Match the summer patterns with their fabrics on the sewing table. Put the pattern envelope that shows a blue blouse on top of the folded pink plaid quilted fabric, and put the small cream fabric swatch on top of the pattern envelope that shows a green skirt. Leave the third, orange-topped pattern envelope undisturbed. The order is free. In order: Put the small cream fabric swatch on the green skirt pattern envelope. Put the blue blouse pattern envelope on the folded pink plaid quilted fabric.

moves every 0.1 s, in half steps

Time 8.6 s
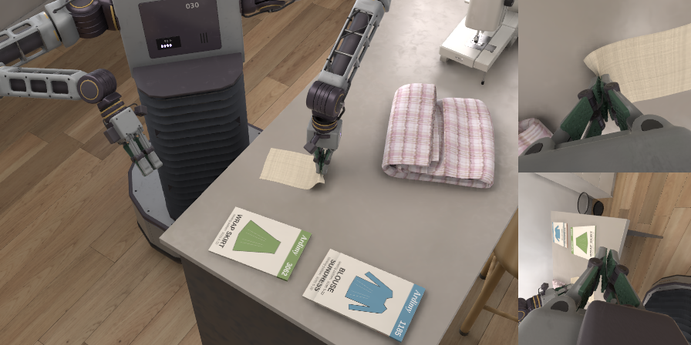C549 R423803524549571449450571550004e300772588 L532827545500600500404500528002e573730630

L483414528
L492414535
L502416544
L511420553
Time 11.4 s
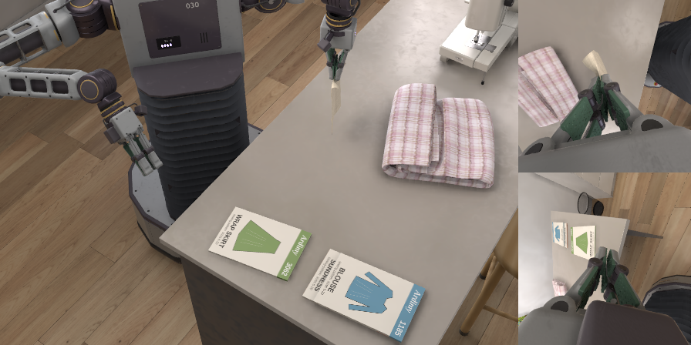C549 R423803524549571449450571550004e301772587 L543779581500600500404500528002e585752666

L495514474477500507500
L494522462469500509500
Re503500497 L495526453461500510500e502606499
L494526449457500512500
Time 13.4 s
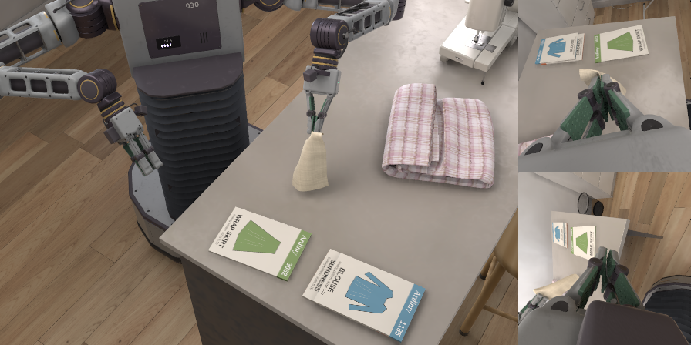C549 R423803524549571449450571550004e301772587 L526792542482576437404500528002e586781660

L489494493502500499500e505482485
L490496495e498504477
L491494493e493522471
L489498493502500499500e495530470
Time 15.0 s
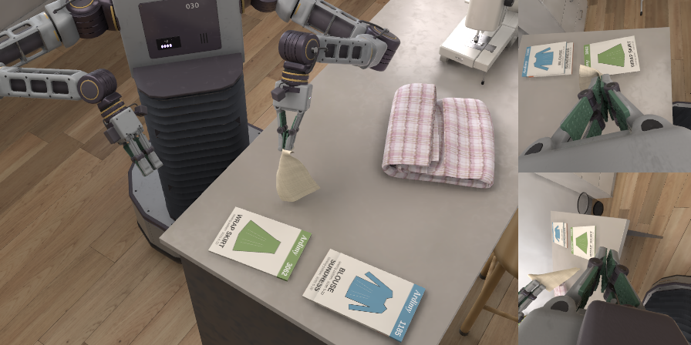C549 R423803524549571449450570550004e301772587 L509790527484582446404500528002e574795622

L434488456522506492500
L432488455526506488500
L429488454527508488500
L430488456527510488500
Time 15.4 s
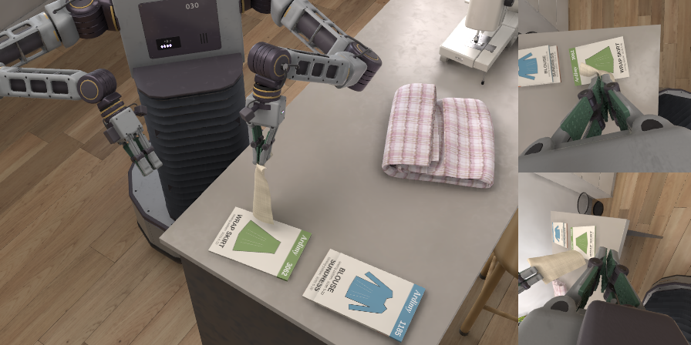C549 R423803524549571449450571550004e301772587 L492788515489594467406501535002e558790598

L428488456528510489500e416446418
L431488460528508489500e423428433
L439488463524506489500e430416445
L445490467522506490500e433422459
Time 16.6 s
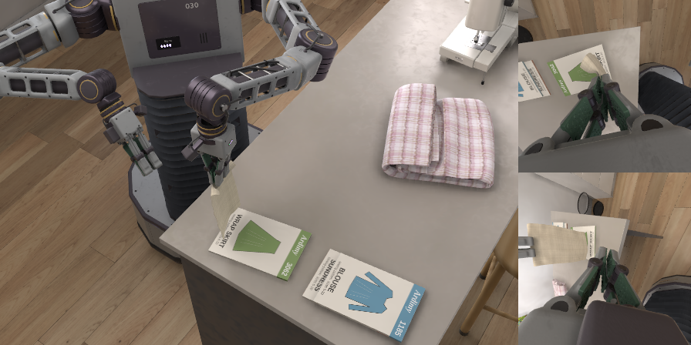C549 R423803524549571449450571550004e300772588 L469785500500600500410500544002e526761576

hold
hold
L514516497e504500500
L527536488e515500505
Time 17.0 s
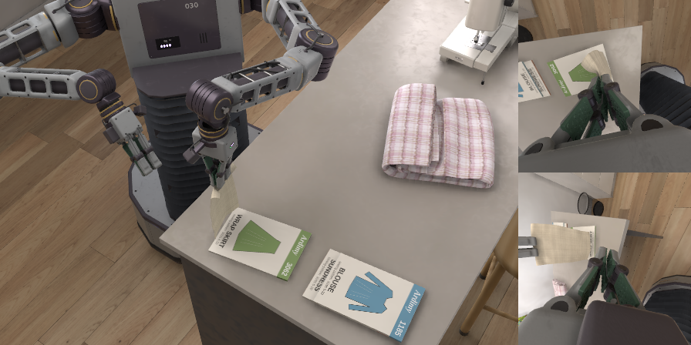C549 R423803524549571449450571550004e300772588 L470786499501600500410500544002e527761576

L540550481e517512504
L549556477e517524504
L557560474e517526506
L559558474
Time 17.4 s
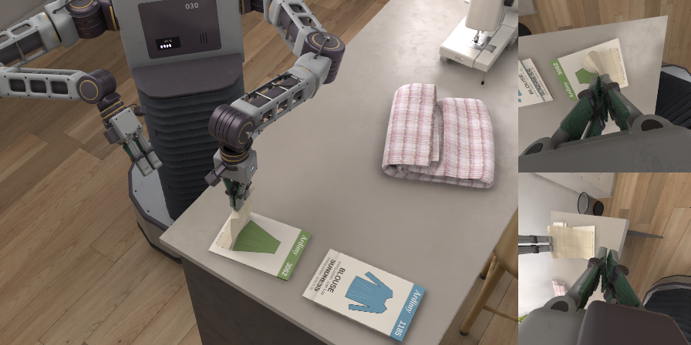C549 R423803524549571450450571550004e300772588 L482801493500600500410500544002e532765578

L559558474
L557558474
L551554477
L544552481
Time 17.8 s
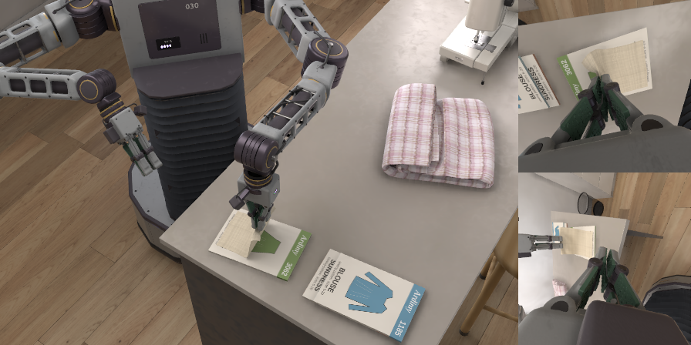C549 R423803524549571449450571550004e300772588 L493814487500600500410500544002e534770579

L539550485
L537550484
L535550485
L533552485
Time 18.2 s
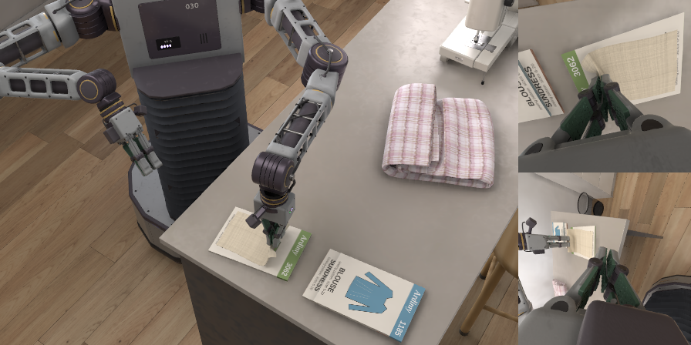C549 R423803524549571449450571550004e300772588 L502826484500600501410500544002e534775579

L528544489
L523536493
L514518497
hold
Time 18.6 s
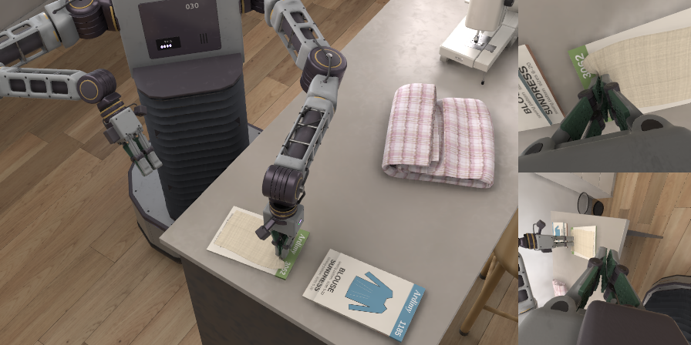C549 R423803524549571449450571550004e300772588 L505833482500600500410500544002e534778579

hold
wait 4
L503496503
hold
hold
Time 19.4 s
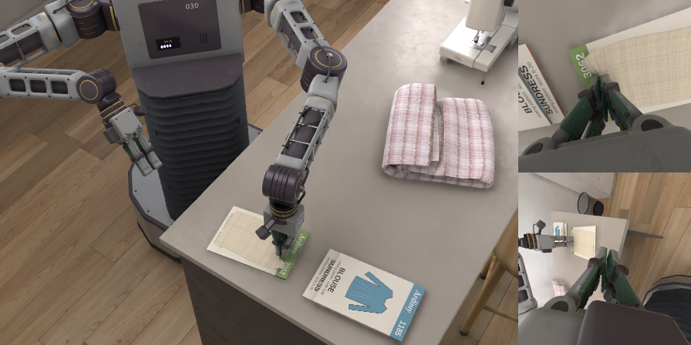C549 R423803524549571449450571550004e300772588 L506833482500600500410500544002e534778579

hold
R519500493 L499498503500500500526
R540502483497498499500
R562506472497496497500
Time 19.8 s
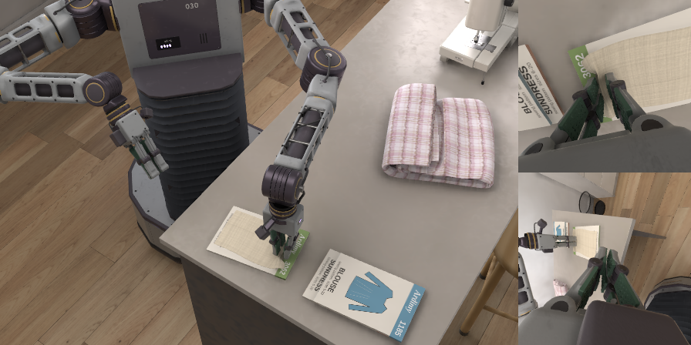C549 R429804521550570449450571549004e304773583 L505833482500600500410500544024e533778579

R575508466497496497500 L503494503e495492498
R584510462497496497500 L503474503
R590510460496496495500 L501450502
R590510460496496495500 L501432502
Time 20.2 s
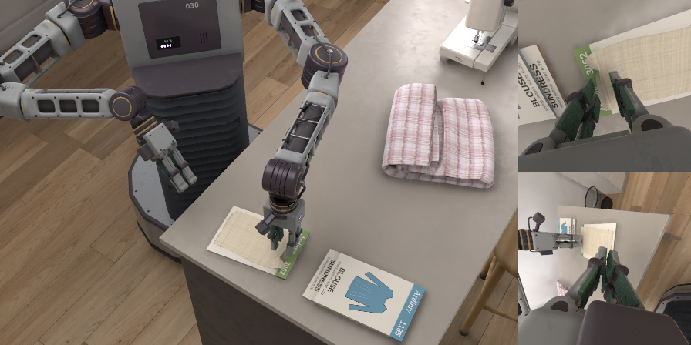C549 R448807512554568450451573546004e318777570 L506826482500600500410500544028e534775579

R590510460496496495500 L508424499497504499500
R591510457494496496500e581512453 L529440491492518495500
R589510458494496496500e583510458 L549468482486534490500
R591508457496496495500e585514464 L563488474481544490500
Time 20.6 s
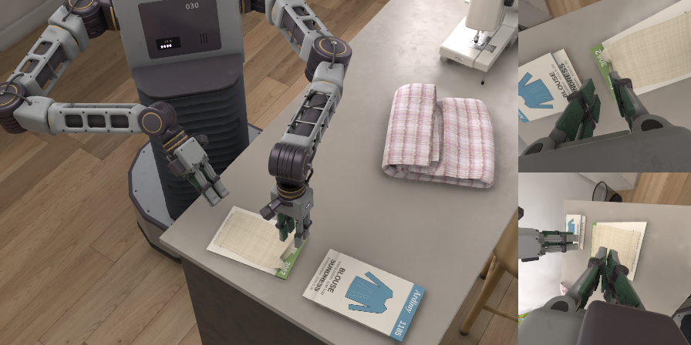C549 R468810503557565450451576543004e336780560 L513816478504600492419508559028e536770580

R592510459496496495500e587516470 L569498472479548489479
R592510459496496495500e586512474 L570502471476550488500
R589508458494496496500e586508478 L570502470476550488500
R587508459493496494500 L568502470478548487500e529508519
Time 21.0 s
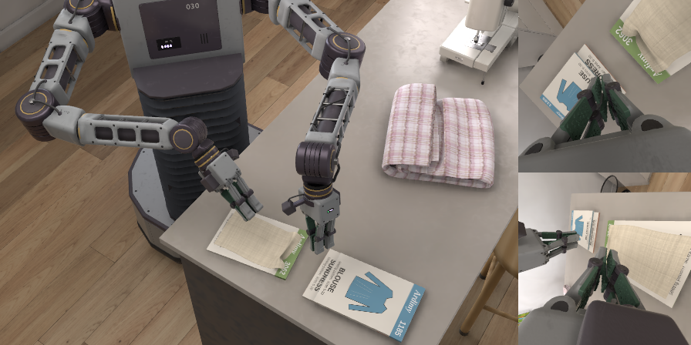C549 R486813495560563450452578540004e355782554 L527817472506597476444523580004e545771585

R587510459 L568500470478548487500e529502521
R586508457496498495500 L568498470477550489500e526510518
R587512459496496495500 L570504471477548489500e521520516
R583504460493496494500 L566498471477546489500
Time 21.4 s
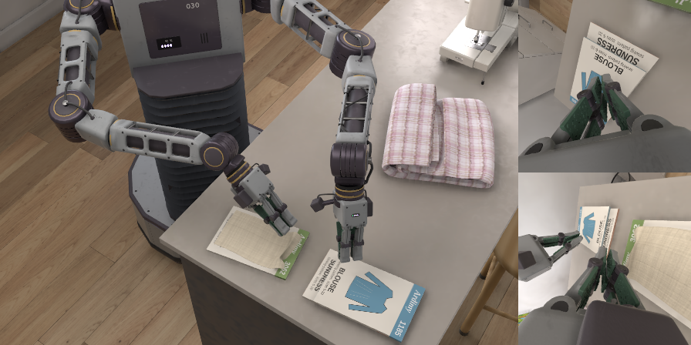C549 R508816484564559451453581536004e376782552 L545818464501590457483543589004e552772590

R578510462496496495500 L560502473479544489500
R568506466496496495500 L544510481484534491500
R558502472496498495500 L526520488489520493500
R552504474496498495500 L516524492492514495500
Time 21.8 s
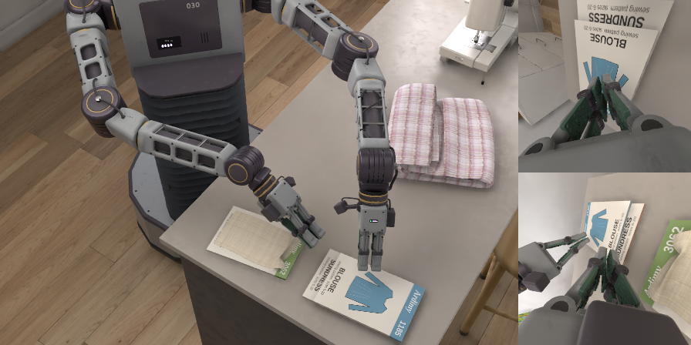C549 R524819477567556451454583533004e395782555 L554822460495585448506552585004e554776591

R545514477 L509528496495508498500
R536534482497500497500 L503536501
R522544490 L497528503
R505542496 L495512504
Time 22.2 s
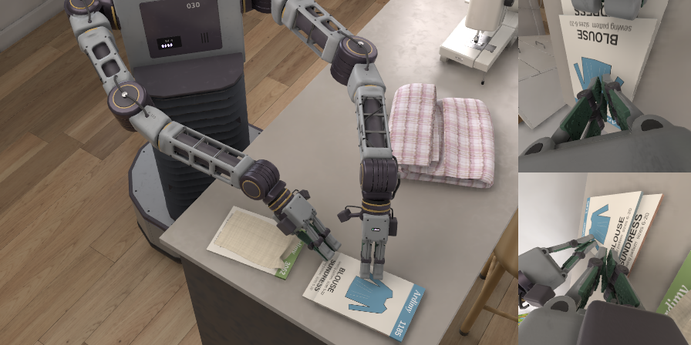C549 R531826473568555451455584532004e410784561 L555829460494585447508553584004e553779591

R496528500
R493508503
hold
R496496506500500500500 L499494503
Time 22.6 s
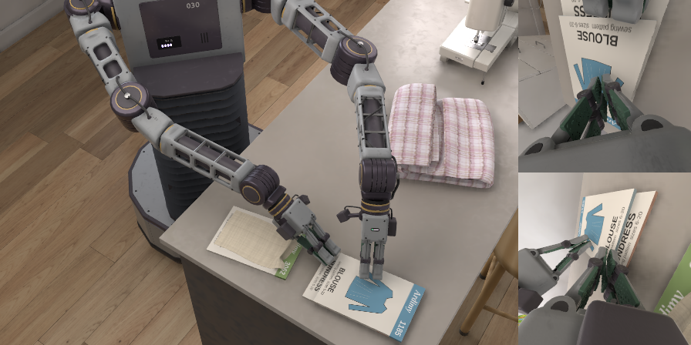C549 R531830473568555451456584532004e411786562 L555829460495585447508553584004e554779592

hold
hold
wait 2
R492494507 L494494502
R490492508
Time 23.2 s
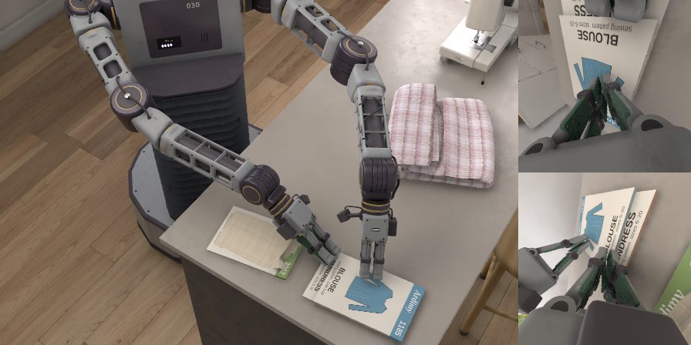C549 R531830473568555451456584532004e411786562 L555829459495585447508553584004e553779591

L494496502
L497496503
hold
hold
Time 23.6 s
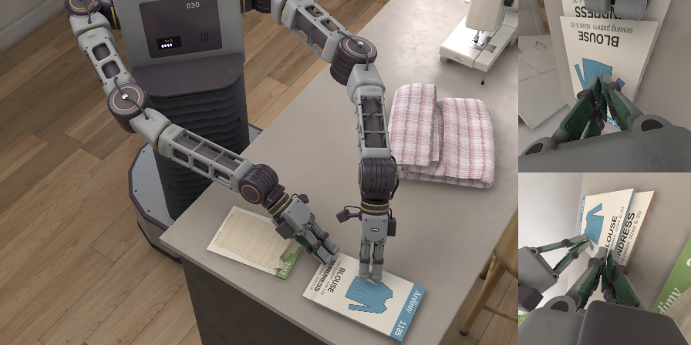C549 R530830473568555451456584532004e410786562 L555829459495585447508553584004e553779591

R497502503
R497514503
R497524503
R494526502
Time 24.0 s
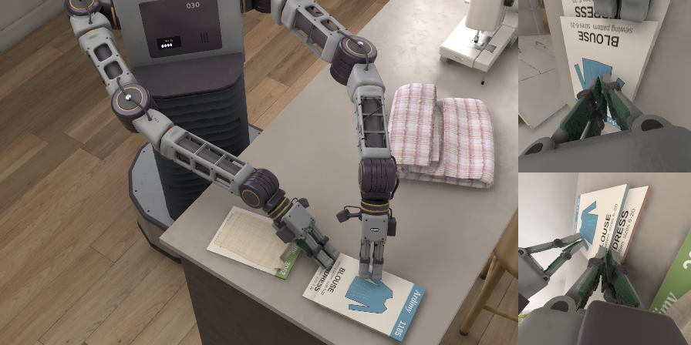C549 R530833473568555451455584532004e412787563 L555829459495585447508553584004e553779591

R495520504
R496516506
hold
hold
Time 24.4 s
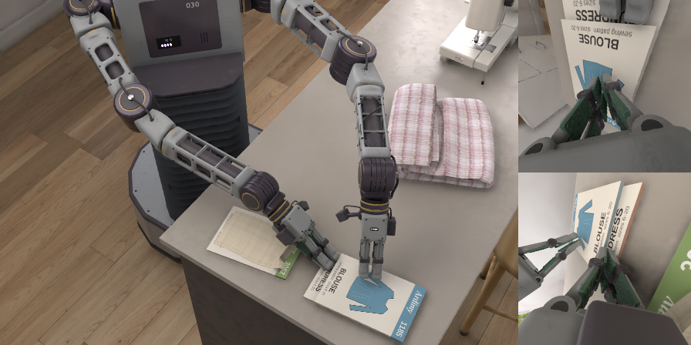C549 R530836473568554451456584531003e413789564 L554828460495585447508553584004e553779591

hold
R493506505
hold
hold
hold
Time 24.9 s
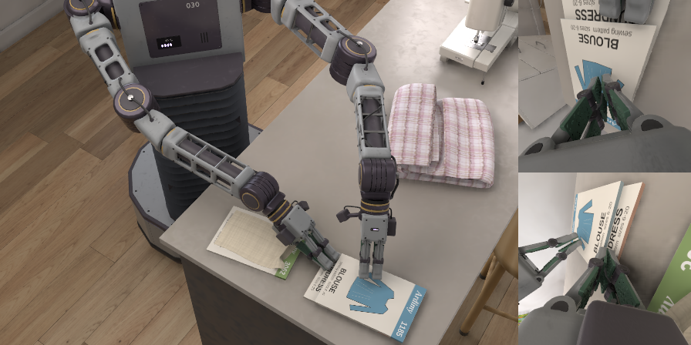C549 R531836473568554451456584531003e413789564 L555828459495585447508553584004e553779591

R495508504 L497498503
L499502503
R493510505 L501506504
L501508504
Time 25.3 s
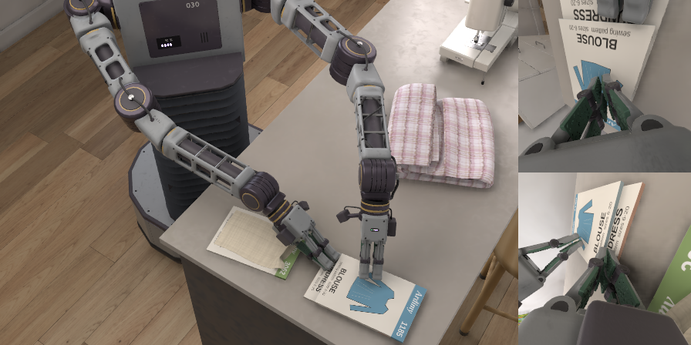C549 R531836473568554451456584531003e413789564 L555829460495585447508553584004e553780591

L501508504
L499508503
L499508503
L496508501
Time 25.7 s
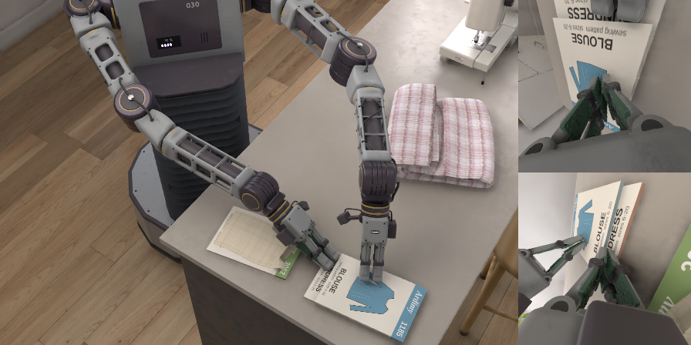C549 R531836473568554451456584531003e413789564 L555831460495585447508553584004e553781592

L498506501
L499496503
hold
hold
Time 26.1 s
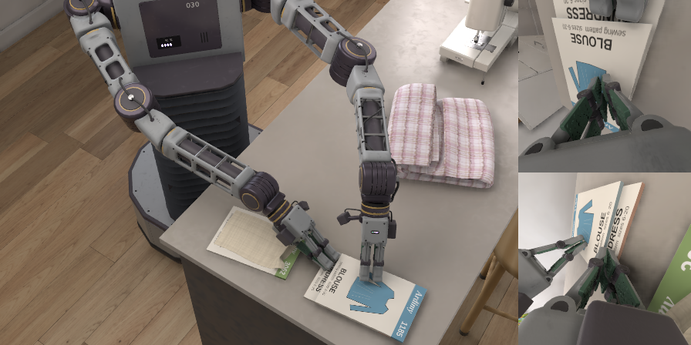C549 R531836473568553451456584531003e413789564 L555832460495585447508553584004e553781592

hold
hold
hold
L503498507
L509500514
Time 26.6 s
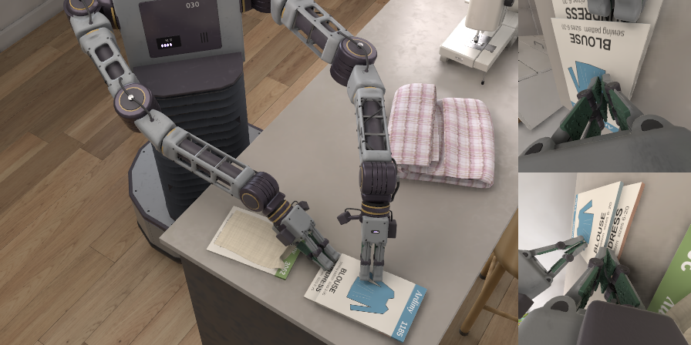C549 R531836473569553451456584531003e413789564 L556832461495585447508553584004e554781592

L516500520
L522500524
L528500530
L532502535
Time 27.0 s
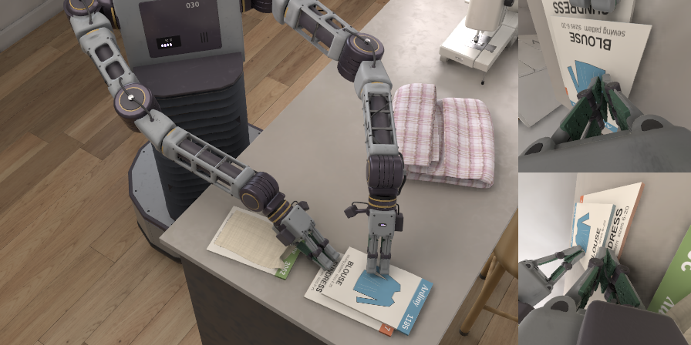C549 R531836473569553451456584531003e413789564 L560832465495584447508554584004e559782597

L534506540
L535508542
L535506553
L534502562
